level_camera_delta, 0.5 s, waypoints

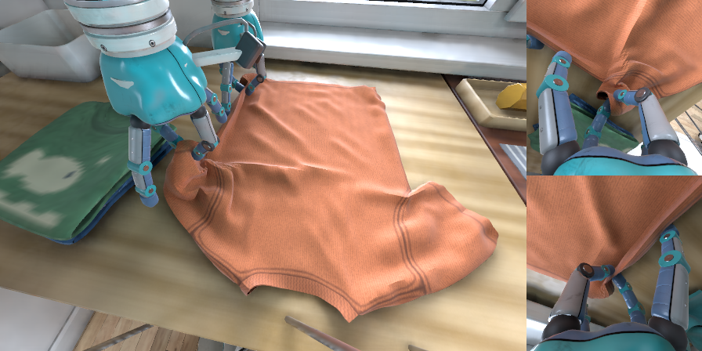R -38 219 357, 4 100 3, -93 3 37, 0, tips 0 -8 121, 79 0 121, 0 5 118, -80 0 120. L -94 188 164, 0 100 -1, 91 -1 -41, 0, tips 0 8 120, 75 0 122, 0 -4 118, -75 0 122. Base. Head 0 56. Camera 240, 0 83 56, 100 0 0

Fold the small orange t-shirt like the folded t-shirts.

R507482500499499501499t500512492i497500501m500485490r497500498 L499464492500499499501t500488492i500500500m500515489r500500500 B500500500
